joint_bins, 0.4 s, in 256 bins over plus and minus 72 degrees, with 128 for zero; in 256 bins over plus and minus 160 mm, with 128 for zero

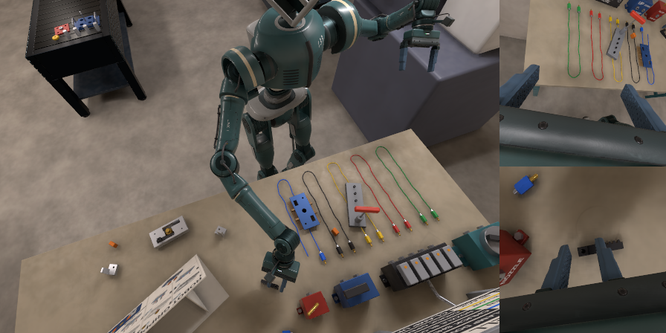R joints 66 43 -77 54 -132 65 73, 625 -482 37, 31 -41 -86, -80 -60 -1, 33. L joints -12 60 53 133 -80 91 10, 343 339 321, 58 -45 -68, -42 -88 23, 110. Torso joints 486. Base. Camera 700 -551 1025, -45 22 -87, 55 83 -7

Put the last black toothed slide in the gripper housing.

128 127 128 127 128 128 128 0 128 128 128 128 128 128 128 255 128 128 128 128
